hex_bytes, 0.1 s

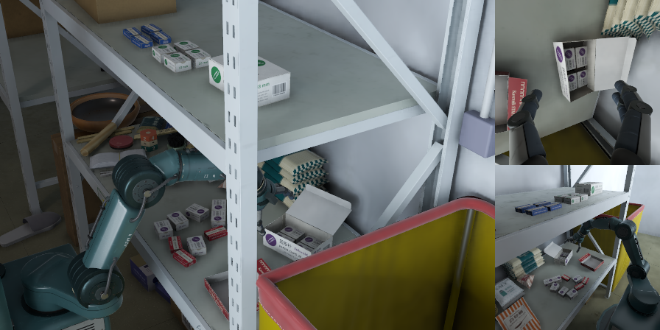R 65 905 1337, 38 83 41, 57 -56 61, 100, tips 0 -57 123, 10 57 123, -10 56 123. Camera 1050, 0 50 87, 100 0 0

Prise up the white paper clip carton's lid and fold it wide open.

done
